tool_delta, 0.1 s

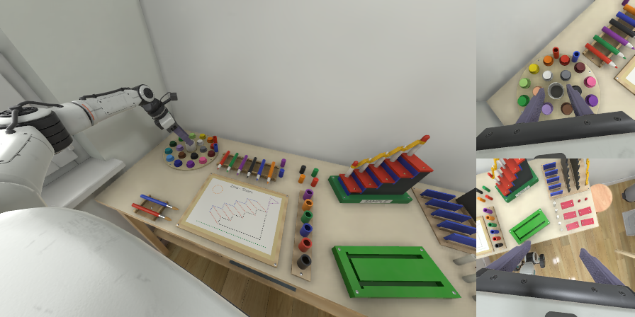R 492 170 -56, 12 98 13, 72 0 -69, 128. L -240 450 616, 37 90 23, 53 0 -85, 57. Base. Head 29 43. Camera 1276, 0 68 73, 100 0 0

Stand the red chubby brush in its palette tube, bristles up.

R500500500 L502500495500500500500 B500500500 E499500
